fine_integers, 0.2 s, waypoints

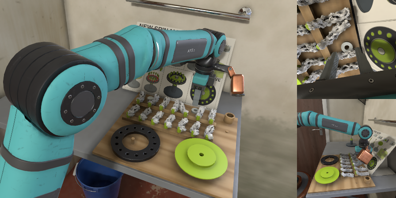R 805 -310 70, 0 0 -100, 99 -12 0, 38. Camera 53 -305 545, 80 20 -56, 28 -96 7
80518,-31032,6984,-23484,-20836,-24,3793

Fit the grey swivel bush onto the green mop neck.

80536,-31039,4216,-23477,-20833,-23,3793
